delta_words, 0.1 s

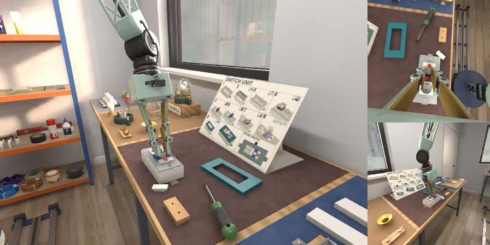R -80 306 624, 16 94 -30, -88 0 -47, 18. Base. Camera 390, -1 33 94, 100 3 0

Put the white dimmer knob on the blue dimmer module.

R down 5 tipaway 0 close 10 B500500500
